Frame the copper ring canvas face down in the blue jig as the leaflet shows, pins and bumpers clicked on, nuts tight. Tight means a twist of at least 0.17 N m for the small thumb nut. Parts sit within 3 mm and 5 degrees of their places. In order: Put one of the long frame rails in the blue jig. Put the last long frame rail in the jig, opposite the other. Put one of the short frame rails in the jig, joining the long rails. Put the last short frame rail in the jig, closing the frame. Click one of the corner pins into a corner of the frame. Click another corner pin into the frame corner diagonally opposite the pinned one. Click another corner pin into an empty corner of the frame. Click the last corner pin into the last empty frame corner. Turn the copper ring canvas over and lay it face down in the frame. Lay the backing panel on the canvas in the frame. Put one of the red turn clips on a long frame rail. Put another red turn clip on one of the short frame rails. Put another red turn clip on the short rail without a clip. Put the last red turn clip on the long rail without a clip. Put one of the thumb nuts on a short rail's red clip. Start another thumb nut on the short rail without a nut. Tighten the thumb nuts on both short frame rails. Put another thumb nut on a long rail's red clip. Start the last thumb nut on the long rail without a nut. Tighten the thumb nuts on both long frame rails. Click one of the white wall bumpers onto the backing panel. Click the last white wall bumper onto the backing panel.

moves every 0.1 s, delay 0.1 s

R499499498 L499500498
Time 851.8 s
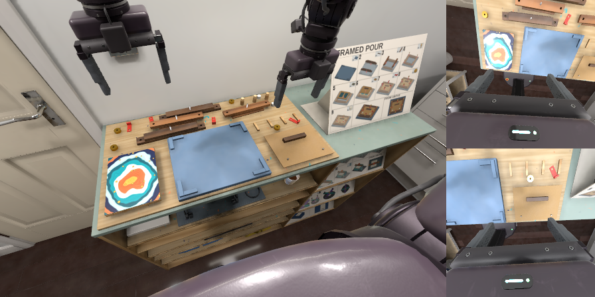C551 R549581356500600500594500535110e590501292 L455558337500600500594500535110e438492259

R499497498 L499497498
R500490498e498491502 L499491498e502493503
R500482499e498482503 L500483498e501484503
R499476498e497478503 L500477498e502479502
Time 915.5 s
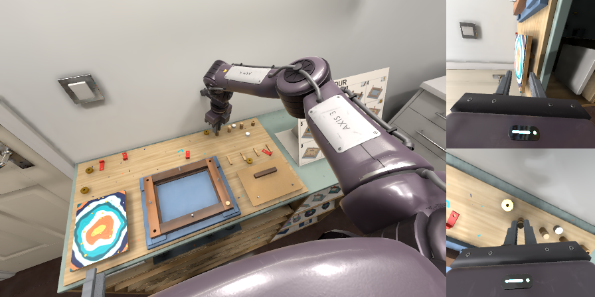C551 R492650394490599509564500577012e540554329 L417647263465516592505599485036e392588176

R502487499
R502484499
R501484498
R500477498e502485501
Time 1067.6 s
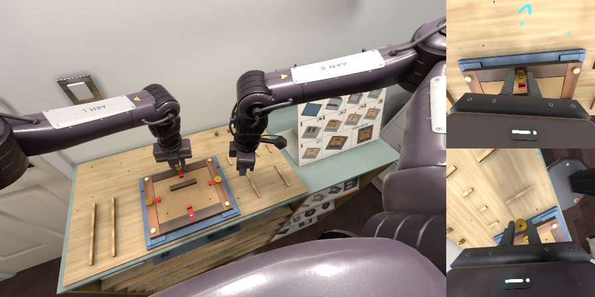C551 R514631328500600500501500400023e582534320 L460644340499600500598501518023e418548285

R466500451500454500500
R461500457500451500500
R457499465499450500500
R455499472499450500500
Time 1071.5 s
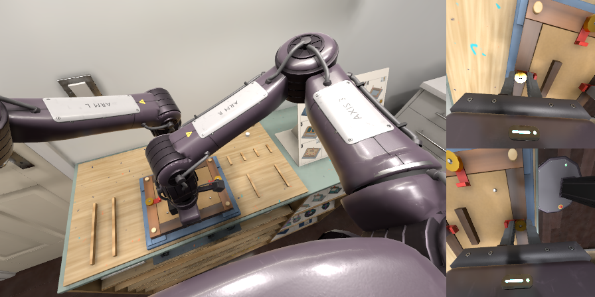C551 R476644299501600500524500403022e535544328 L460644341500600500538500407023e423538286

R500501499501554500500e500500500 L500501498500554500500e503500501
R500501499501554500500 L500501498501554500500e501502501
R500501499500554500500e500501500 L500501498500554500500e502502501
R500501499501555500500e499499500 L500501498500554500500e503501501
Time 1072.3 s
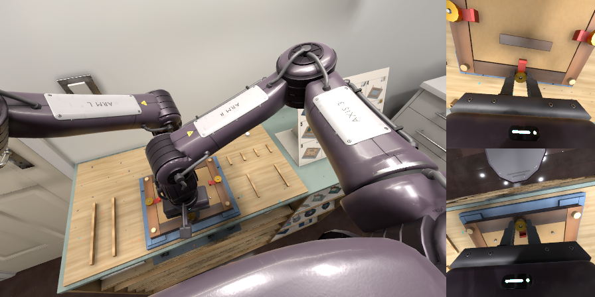C551 R476644298500600500402500483022e536546328 L460644341500600500405500469023e425535286

R500501499500554500500e499500500 L500501498500554500500e502502501
R500501499500554500500 L500501498500554500500e503503502
R500501499500554500500e499502500 L500501498500554500500e502502501
R500501499500554500500e499500500 L500501498500554500500e502502501
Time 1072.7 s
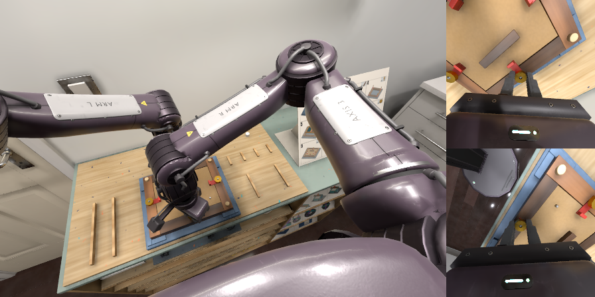C551 R476644298500600500420500560022e536547328 L460644341500600500413500549023e425535286

R500501499500554500500e499501500 L500501498500554500500e501504501
R500501499500554500500e499499500 L500501498500554500500e501504501
R500502499500554500500 L500501498500553500500e501503501
R500502499500554500500 L500501498500553500500
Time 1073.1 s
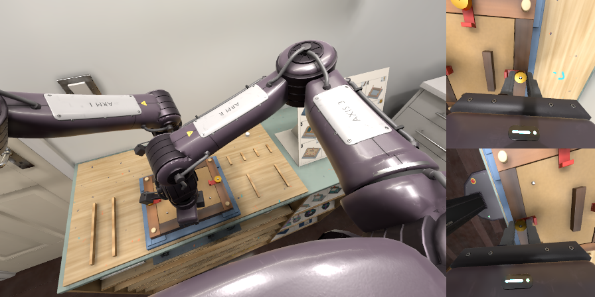C551 R476644299500600500489500599022e536546328 L460644341500600500477500597023e425535286

R500502499500550500510e503511501 L500501498500550500510
R500502499500532500505 L500501498500532500504
hold
hold
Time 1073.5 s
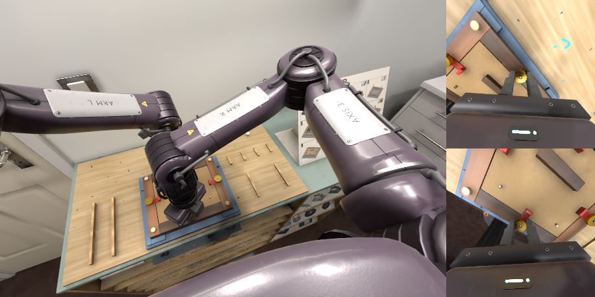C551 R476643299500600500553500585022e537548328 L460643341500600501542499591023e427532285

R500500499
L500499499
hold
hold
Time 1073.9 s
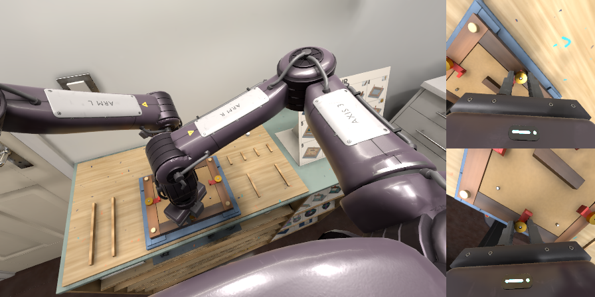C551 R476644298500600500554500584027e537549328 L460644340500600500543500590027e427532285

hold
hold
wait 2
L501499499
hold
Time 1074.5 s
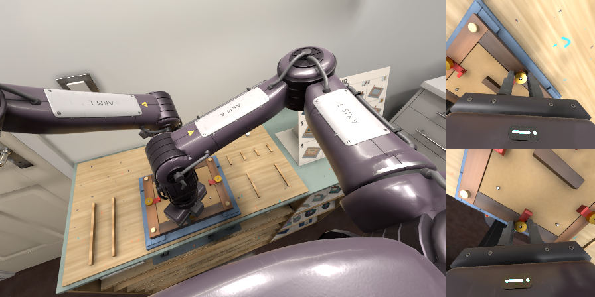C551 R476644298500600500554500584027e537549328 L460644340500600500543500590027e427532285

hold
hold
R500495499500477500500e494479497 L500495499500477500500
R500491498500453500500e493470496 L500492499500453500500
R500493498500445500500e495478496 L499494498500445500500
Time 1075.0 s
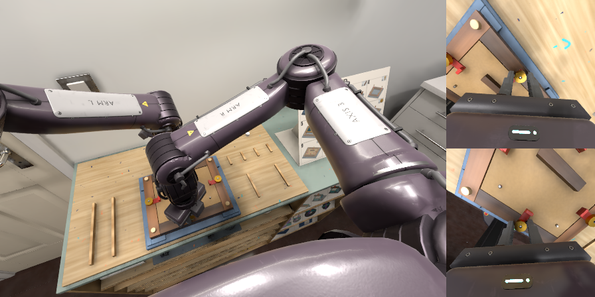C551 R476643298500600500542500591027e536545327 L460643341500600500530500595027e426532285

R500498498500444500500e496486497 L500498498500445500500
R500499500500444500500 L500499499500445500500
R501499500500445500500 L500499499500444500500
R501500499500445500500 L500499499500444500500
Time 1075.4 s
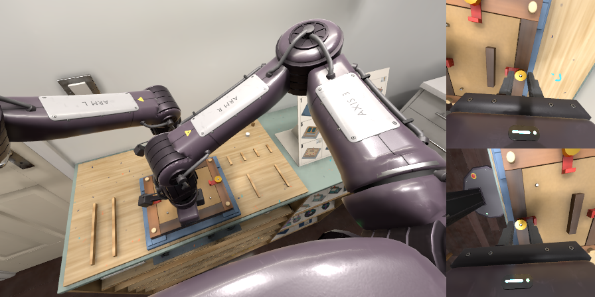C551 R476642298500600500460500592027e534538326 L460642341500600500449500586027e422539285

R500499498500444500500 L501499499500445500500
R500499498500444500500 L501499498500444500500
R500499499500444500500 L500499498500444500500e501509501
R500500499500444500500 L500499499500445500500e502504501
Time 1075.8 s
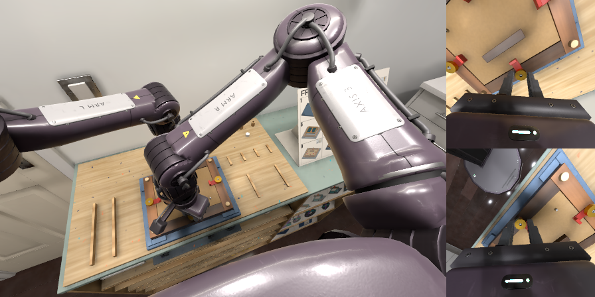C551 R476642298501600500408501540027e532533324 L461642341500600500404500528027e418546285

R501499499500445500500 L500499499500445500500e502503501
R500499499500445501500 L500500499500444500500e502502501
R500499499500444501500 L501500499500444500500e503499501
R501499499500444500500 L501499498500445500500e503499501
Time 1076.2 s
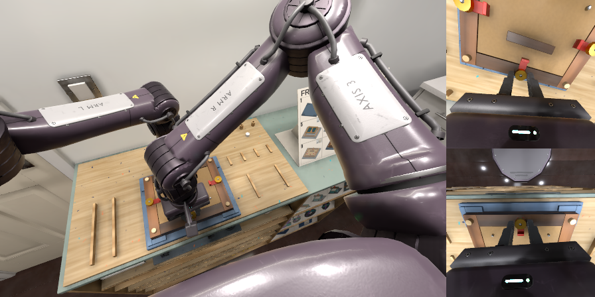C551 R476642298500600500414500449027e529526321 L460642341500600500422500438027e418547285

R500499499500444500500 L500498498500445500500e503500501
R500500499500445500500 L500499499500444500500e502502501
R501500499500445500500 L500500499500444500500e502502501
R500499499500444500500 L500499499500444500500e502502501
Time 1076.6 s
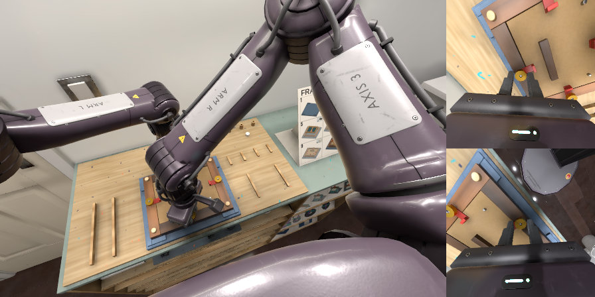C551 R476642298500600500482500402027e526520317 L460642341500600500495500400027e418546285

R500499499500444500500 L500499498500445500500e502503501
R501501499500445500500 L500501498500444500500e502502501
R500503499500445500500e491495491 L501504499500444500500e504504502
R500504499500444500500e497504500 L501504499500444500500e504505502
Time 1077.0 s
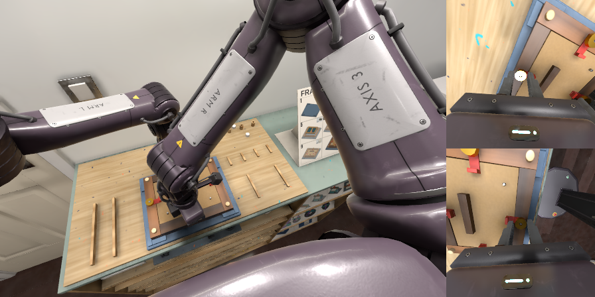C551 R476643298500600500562500422027e521514312 L460643341500600500572501430027e418547285

R500504499500448500473e499506504 L500504499500448500473e503501501
R501503499500468500500e499505503 L501502499500468500500e503499501
R501501499500489500500
hold
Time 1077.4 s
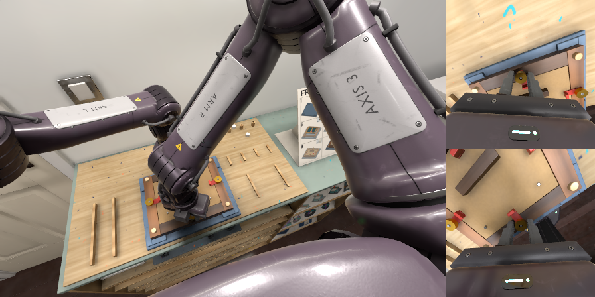C551 R476644298500600500598500480027e520515311 L460644341499600500600501493027e419548285

R500499499
hold
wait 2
R500499499500524500500 L500499498500523500500
R500499499500547500500 L500499499500547500500e506488501
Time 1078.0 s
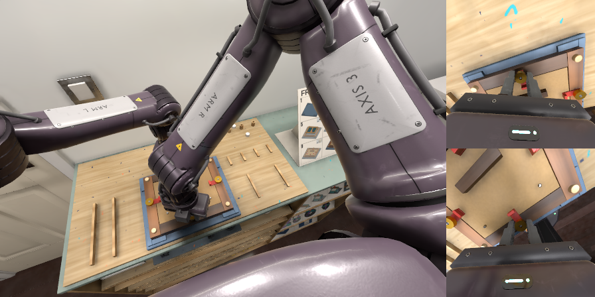C551 R476644298500600500597500477024e520515311 L461644341500600500599500489024e419547285

R500499499500555500500 L500499499500555500500
R500499499500556500500 L500499499500555500500
R500499499500556500500 L500499499500556500500e510485501
R500499499500555500500 L500499499500556500500
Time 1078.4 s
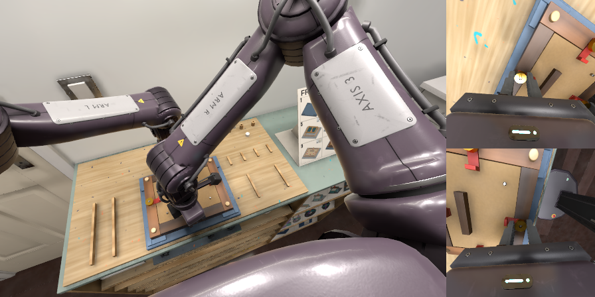C551 R476644298501600500548500412024e524521317 L460644341500600500559500419024e421542286

R500499499500555500500e508515509 L500499499500555500500
R500499499500556500500 L500499499501555500500e508493501
R500499499501556500500 L499499499501556500500e503500501
R500499499501556500500 L499499499501556500500e501502501
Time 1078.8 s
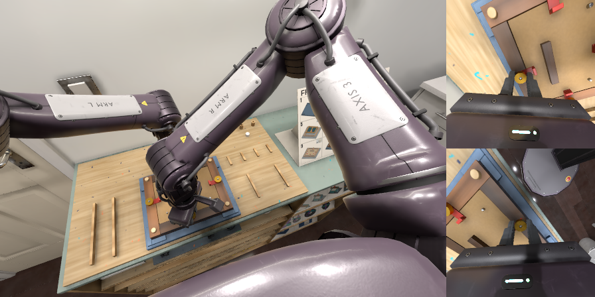C551 R476644298501600500466500406024e528528322 L461644341500600500478500402023e425536286

R500499499500556500500 L499499500501555500500e501503501
R500499499500556500500 L500499499500555500500e502502501
R500499498501555500500 L500499499501556500500e502501501
R500499498501555500500 L501499499501556500500e502501501
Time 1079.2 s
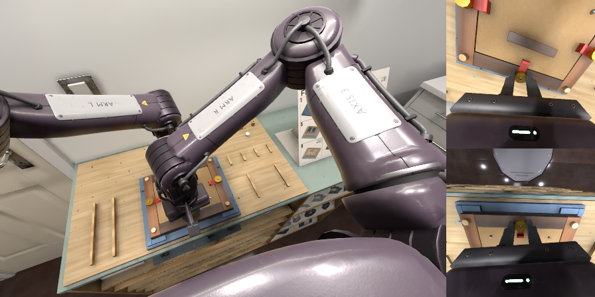C551 R476644298501600500407500464024e532535325 L460644340500600499412500452022e425536285

R500499498500556500500 L501499499501556500500e501503501
R500499498500556500500 L501499499500556500500e500505501
R500499499500556500500 L500499499500556500500
R500499499500556500500e505514503 L500499499500556499500e503500501
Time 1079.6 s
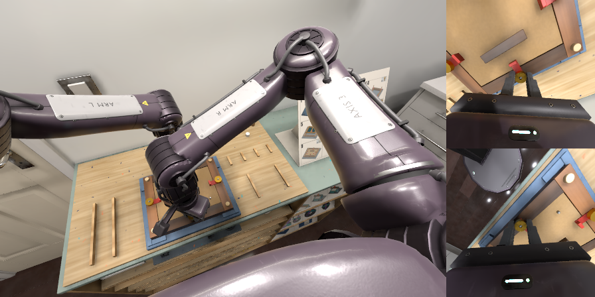C551 R476644298501600500407501536024e534541326 L460644340499600500403499524022e425536285

R500499499500555500500 L500499499500555500500e500504501
R500499499500555500500 L500499499500555499500e501503501
R500499499500556500500e501502500 L500499499500556499500e501502501
R500499498501556500500e500499500 L500499499500556500500e501502501
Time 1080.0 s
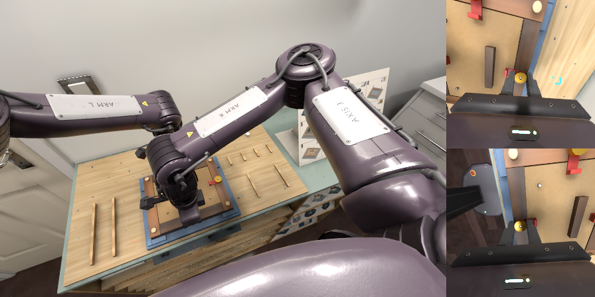C551 R476644298501600500476500597024e536547328 L460644341500600500464500593022e425535286

R500499498501556500500 L500499499500556500500e504499501
R500499498500552500510 L500499499500552500510
R500499499500532500504 L500499499500532500505
R500499499500511500500 L500499499500511500500
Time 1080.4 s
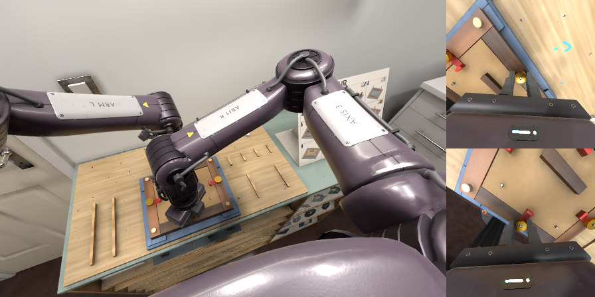C551 R476645298501600500551500586024e537550328 L460645341500600500540500592022e426534285

hold
hold
hold
hold
hold
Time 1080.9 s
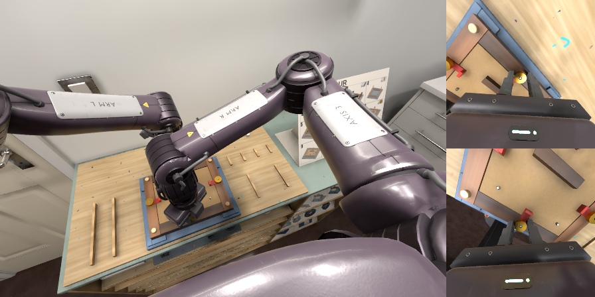C551 R476644298501600500555500584028e537550328 L460644341500600500543500590027e427533285

R501495498500476500500e494477497 L501495498500477500500
R501492499500453500500e494467496 L501491498500453500500
R500493499500445500500e495478496 L499494498500445500500
R500497498500444500500e497486497 L499498498500444500500
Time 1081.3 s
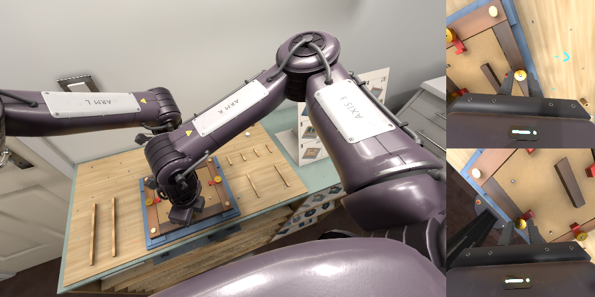C551 R476642298501600500512500599028e535542327 L461642341500600500500500600027e425535285

R500499499500445500500 L500499499500444500500
R500500499500445500500 L500500499500444500500
R500499499500444500500 L500499499500445501500
R500499499500444500500 L500499498500445501500
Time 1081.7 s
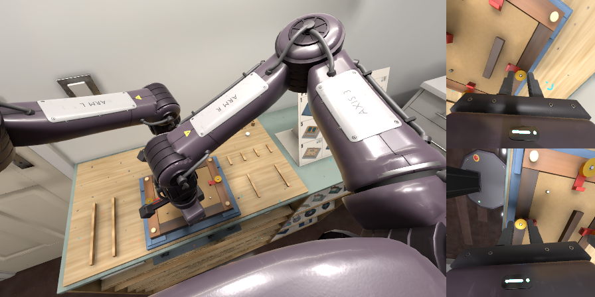C551 R476642298500600500434500575028e534537326 L460642341500600500424500565027e420542285

R501499498500444500500 L501499498500444500500
R501499499500444500500 L500500499500444500500e501507501
R500499499500445500500 L500500499500445500500e503499501
R500499499500445500500 L501499499501445500500e503501501
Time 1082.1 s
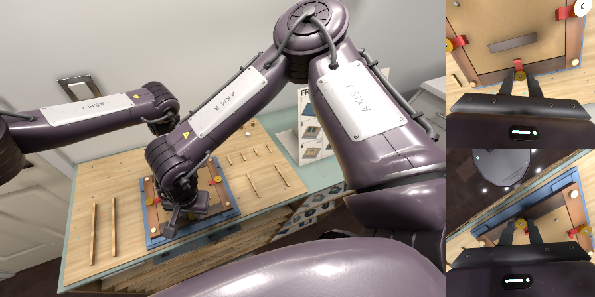C551 R476642298500600500400500499028e532531324 L460642341500600500401500486027e419547285

R500499499500444500500 L500499498500444500500e503501501
R500499499500444500500 L500499498500444500500e503500501
R500500499499444500500 L500499499500444500500e502503501
R500499499499444500500 L500499499500444500500e503499501
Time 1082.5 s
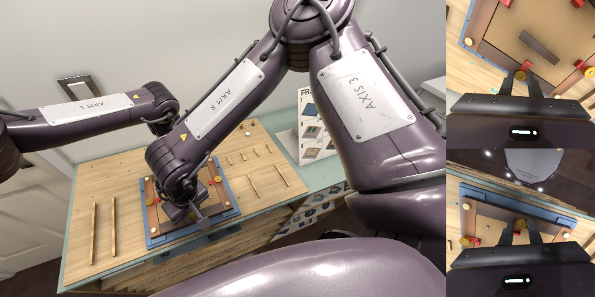C551 R476642298500600500435500424028e529525320 L461642340500600500445500417027e418546285

R500499499500445500500 L500499499500445500500
R501499498500445500500e490485488 L500499498500445500500e502503501
R500499499500444500500 L500499498500444500500e503497501
R500500499500444500500 L501499499500444500500
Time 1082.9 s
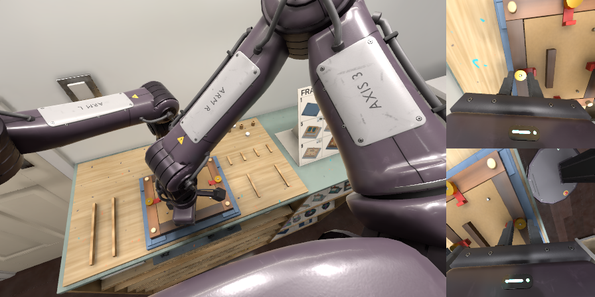C551 R476642298501600500514500401028e525518316 L460642340500600500526500404027e418547285

R501502499500445500500 L500501499500444500500e502504501
R501503499499445500500e492494492 L500504499500444500500e504500502
R500504499499444500500e498503501 L501504499500444500500e504503502
R500504499500448500472e500507504 L500504498500448500473e503504501
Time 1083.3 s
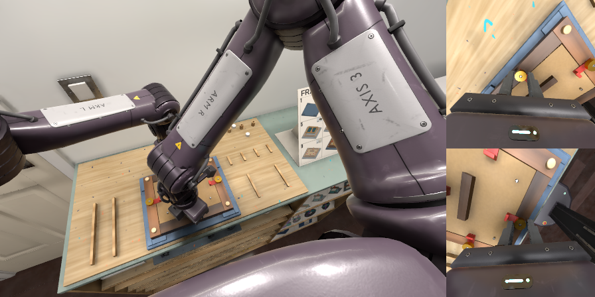C551 R476643298501600500584499445028e520513311 L461643341500600500590500457027e419547285

R501502499500468500500e501505503 L500502499500468500500e503501501
R501500499500489500500
L501499498500499500500
R500500499
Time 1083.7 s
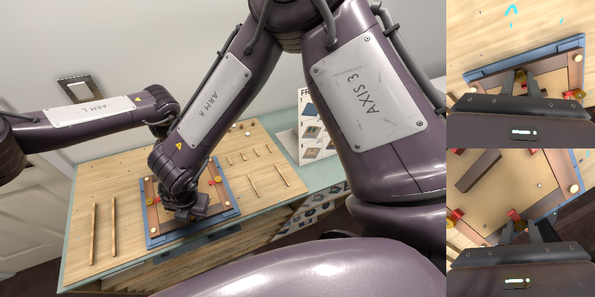C551 R476644298501600500598499482024e520514311 L460644341500600500600500494024e419547285

hold
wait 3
R500500499500524500500 L500499499500523500500
R500500499500547500500 L500499499500547500500e508489502
R500500499500555501500 L501499499500555500500
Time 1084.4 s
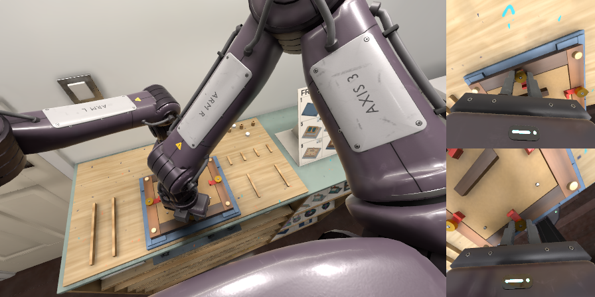C551 R476644298501600500595499468022e521516313 L460644341500600500598500480024e419546285

R500500499500556500500 L501499499500556500500
R500500499500556500500e509515511 L500499499500556500500e511484501
R500500499501555500500 L500499498500556500500
R500500499501555500500 L500499498500555500500
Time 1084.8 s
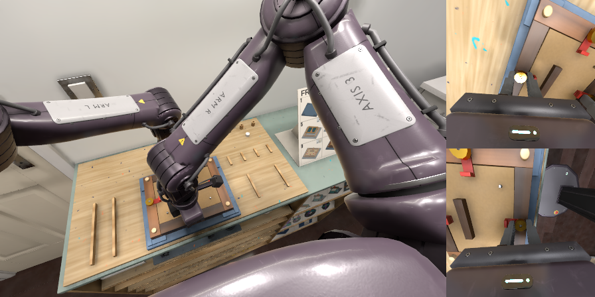C551 R476644298501600500538499408022e526522318 L460644341500600500550500413024e422540286

R500500499501556500500 L500499498500555500500e508493501
R500500499501556500500 L500499498500556500500e504499501
R500500499501556500500 L500499499500556500500e501504501
R500500499501556500500 L500499499500555500500e502503501
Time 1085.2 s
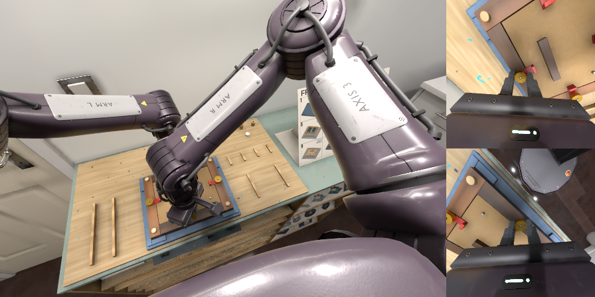C551 R476644298501600500456500410022e529529322 L460644340500600500467500405024e425535285

R500500499501555500500 L500499499500555500500e503501501
R500500498500555500500 L500499499500556500500e502501501
R500500498500556500500 L500499499500556500500e501502501
R500500498500556500500 L500499499500556500500e501503501
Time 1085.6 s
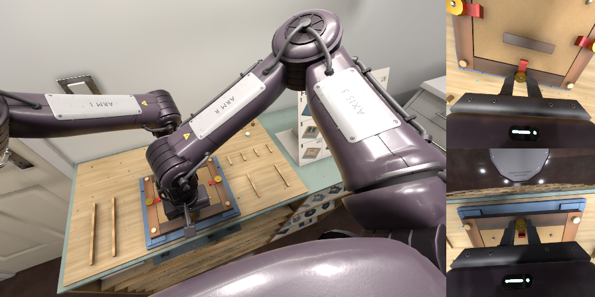C551 R476644298500600500404500473022e533536325 L460644341500600500408500462024e425536285

R500500498500556500500 L500499499500556500500e502502501
R500500498500556500500 L500499499501555500500e502502501
R500500498500555500500 L500499499501555500500e501503501
R500500499500555500500 L500499499500556500500e503501501
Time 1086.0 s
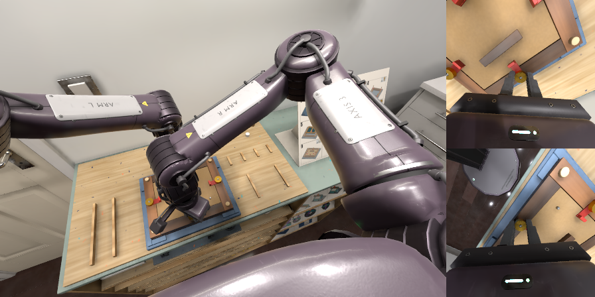C551 R476644298500600500417500555022e535543327 L460644340500600500410500544024e425536285

R500500499500556500500e503511502 L500499499500556500500e504500501
R500500499501556500500e499501500 L500499498500556500500e502502501
R500500499500556500500e499500500 L500499499500556500500e501503501
R500500499500556500500 L500500499500556500500e504500501
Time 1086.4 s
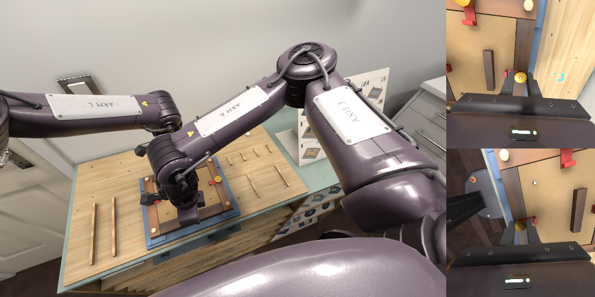C551 R476644298500600500487500599022e536546328 L460644341500600500474500597024e425535285

R500500499501552500510e500508500 L500500499500552500510
R500500499500532500505 L500499498500532500504
R500500499500511500500 L500499498500511500500
Re499496500
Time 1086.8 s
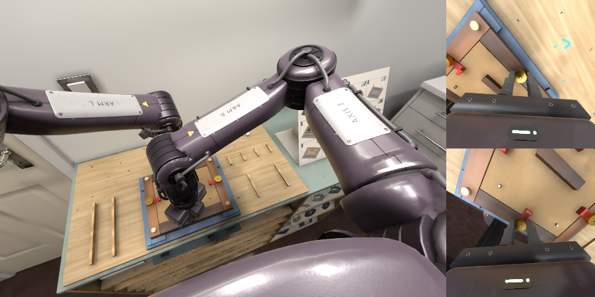C551 R476644298500600500553500585022e537548328 L460644341500600500542500591024e426533285

hold
L500500499
hold
hold
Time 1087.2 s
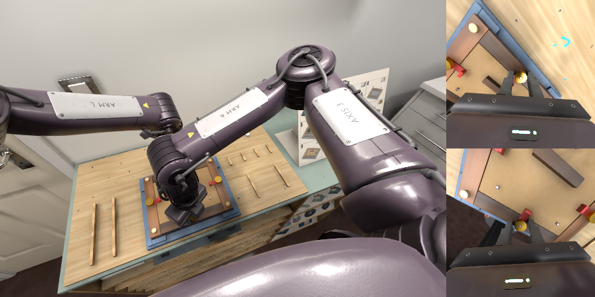C551 R476645298500600500555500584032e537548328 L460645341500600500544500590028e427533285

hold
hold
hold
hold
R500495499500477500500 L500494499500478500500
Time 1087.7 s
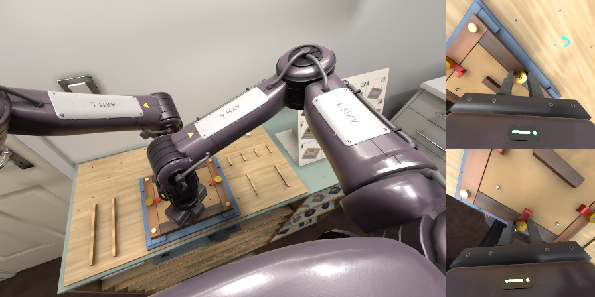C551 R476645298500600500555500584027e537548328 L460645341500600500544500590028e427533285

R500491499500453500500 L500491499500456500500
R500493498500445500500 L500494498500449500500
R500498499500444500500e494485496 L500498498500449500500
R500500499500444499500 L500499499500449500500
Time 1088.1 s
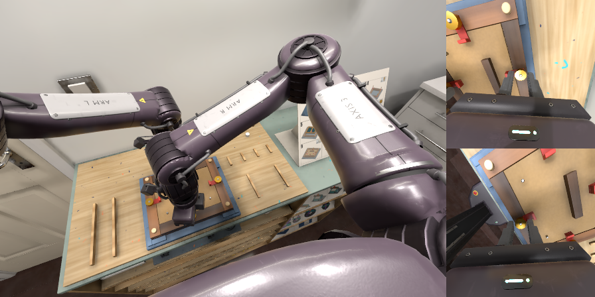C551 R476642298500600500491500600027e536544328 L460642341500600500483500599028e423536285

R500499499500445500500 L500499499500449500500
R500499499500445500500e495486496 L500499498500449500500
R500499499500445500500 L500500498500449500500
R500499498500445500500 L500500499500449500500
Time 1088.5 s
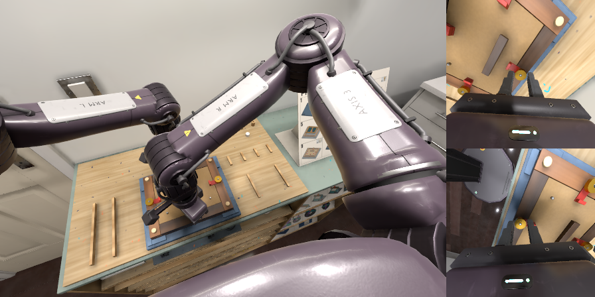C551 R476642298501600500420500559027e534537326 L460642340500600500419500558028e420542285

R500499498500445500500e494485495 L500499499500448500500e501511500
R500499499500444500500 L500499499500448501500e501505501
R501499499500444500500 L500499498500449501500e502501501
R501500499500445500500 L501499498500449500500e503500501
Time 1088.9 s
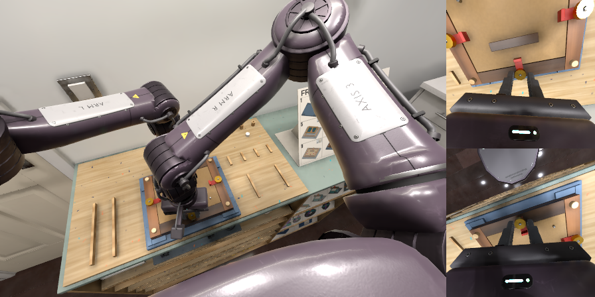C551 R476642298501600500402501479027e531530323 L460642341500600500401500483028e418547285

R500500499500445500500 L501499499500449500500e502501501
R500499499499445500500 L500500499500449500500e502502501
R500499499499445500500 L500499499500448500500e502501501
R501499499500445500500 L500499498500448500500e503501501
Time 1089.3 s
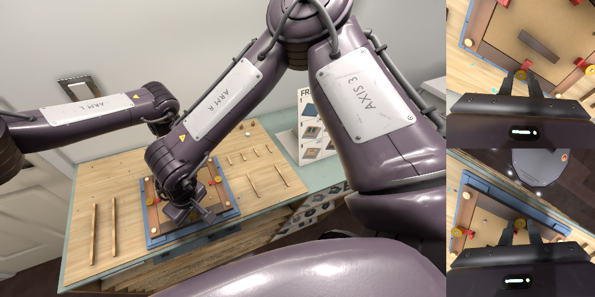C551 R476642298501600500451500413027e528524320 L460642341500600500442500418028e418547285

R501499499500445501500 L500499498500449500500e503502501
R500499499500444501500 L500499498500449500500e503500501
R500499499500444500500 L500499499500449500500e503500501
R500499499500445499500 L501499499500449500500e503500501
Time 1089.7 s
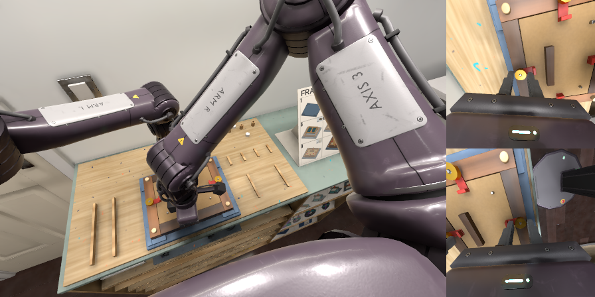C551 R476642298500600500533500405027e524517315 L460642341500600500517500401028e418547285

R500500499500445500500 L500500499500448500500e502501501
R501502499500445500500e495497496 L500501499500448500500e502504501
R501504499500445500500e500505503 L500503499500449500500e502506501
R500504500499445500500e499504502 L501505499500449500500e502507501
